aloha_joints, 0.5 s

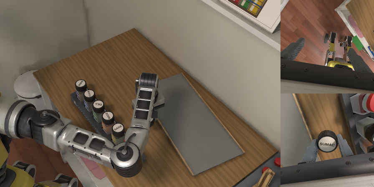R joints 77 103 -68 110 -84 97 -35, 292 -495 941, 1 0 -100, -69 73 -1, 47. L joints -13 139 42 98 141 -99 37, 348 249 1169, 0 0 -100, 0 -100 0, 110. Torso joints 338. Base. Camera -479 -719 1973, 64 21 -74, 31 -95 0
[-0.219, 2.425, 0.734, 1.712, 2.460, -1.734, 0.645, 1.00, 1.340, 1.792, -1.183, 1.925, -1.472, 1.699, -0.610, 0.43, 0.338, 0.000, 0.000, 0.000]

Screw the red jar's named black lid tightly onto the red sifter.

[-0.219, 2.425, 0.734, 1.711, 2.460, -1.734, 0.645, 1.00, 1.352, 2.148, -1.068, 2.222, -1.281, 1.747, -1.488, 0.33, 0.337, 0.000, 0.000, 0.000]
